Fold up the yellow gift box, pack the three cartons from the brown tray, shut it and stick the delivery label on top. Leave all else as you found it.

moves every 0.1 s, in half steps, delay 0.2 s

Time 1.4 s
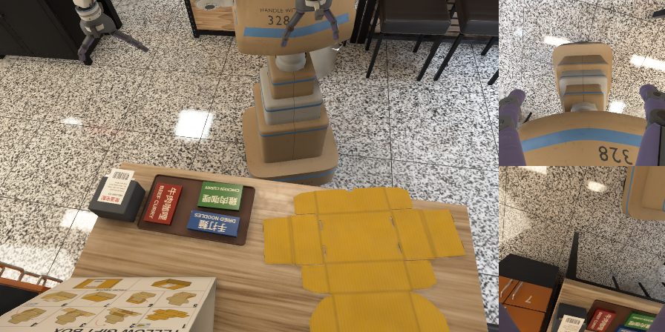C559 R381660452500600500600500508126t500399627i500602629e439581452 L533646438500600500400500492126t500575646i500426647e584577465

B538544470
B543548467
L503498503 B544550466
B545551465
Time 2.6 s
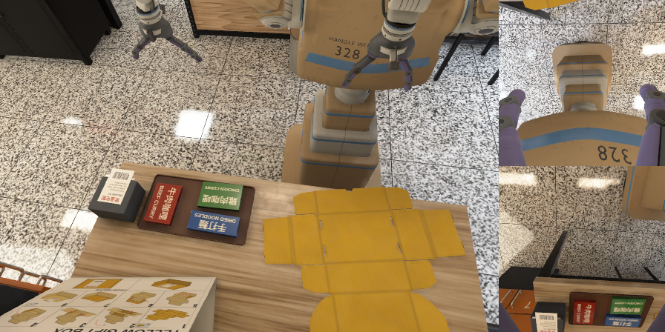C559 R425660442500600500598500482126t500399627i500602629e480581428 L568646390500600500402500518126t500575646i500426647e624577404

hold
hold
hold
hold
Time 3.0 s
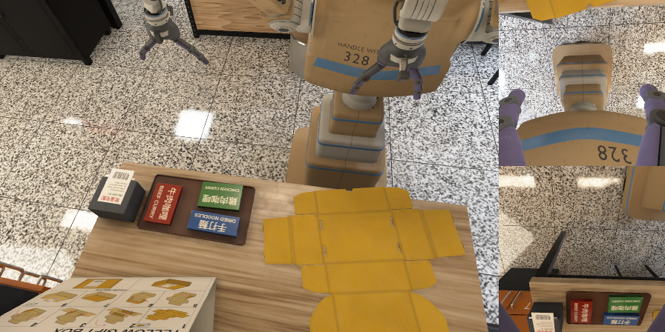C559 R429660441500600500598500480126t500399627i500602629e482581426 L571646386500600500402500519126t500575646i500426647e626577401

hold
hold
hold
hold
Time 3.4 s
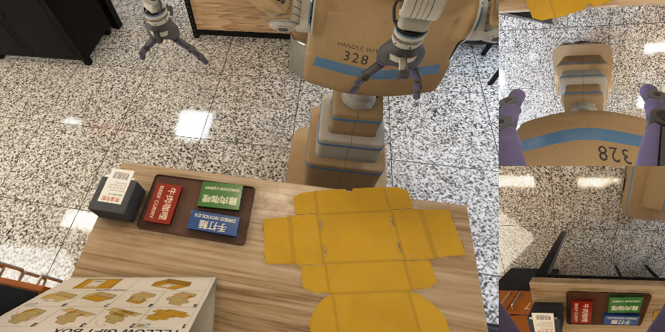C559 R428660441500600500598500480126t500399627i500602629e483581426 L570646386500600500402500519126t500575646i500426647e626577401

R494486500519500506500t500501501i500498502 L513512477499488504500t500498501i500503501e517504481
R487474499542500510500t500505504i500492506 L523526451498478509500t500492503i500512504e535510458
R480464495560498514500i500495503 L530534436498474511500t500495500i500505500e540518447
R471462496575498516500t500505504i500496502 L528534439498472511500e537522450
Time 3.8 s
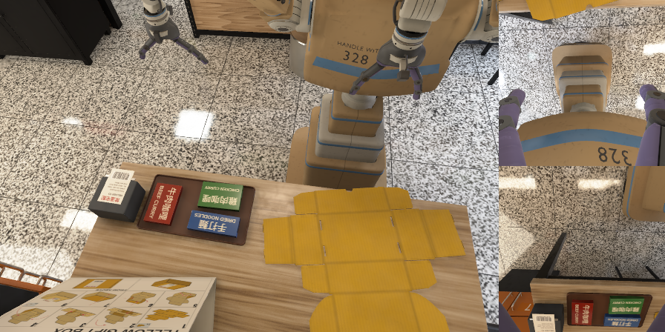C559 R427658442498600509598504481126t500399627i500601630e486584420 L572648383499600499401499514126t500574647i500427647e630578396

R464462498582500517500t500504504i500497501 L525532442498472511500t500500498i500499498
R464462498586500518500t500502501 L525532442496472510500t500498499i500502499
R467460498586500521500t500508505i500487508 L525532442496472510500t500496500
R471460496588498522500t500505504i500495503 L528534442499472510500t500495500i500504500
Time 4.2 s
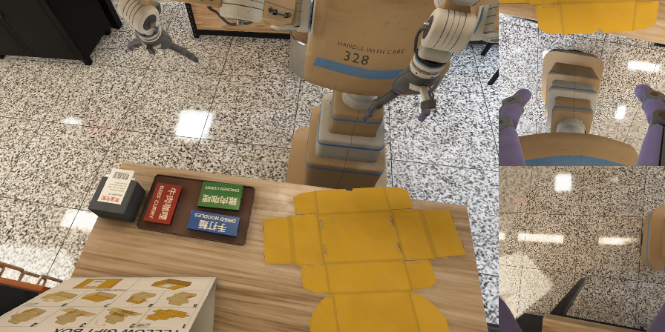C559 R421651441489584553597521487126t500405632i500595633e489595407 L576655370492600498400492496120t500569646i500432647e637581388

R481460491586498524500t500502502i500496502 L528534442499472510500t500496500i500504500
R489462488586496524500t500501502i500496503 L525532442498472511500t500497500i500504500
R498462485586496524500t500503503 L524532443498474511500t500498500i500504500
R507464480588496525500t500504503 L527532443498472511500t500492500i500504500
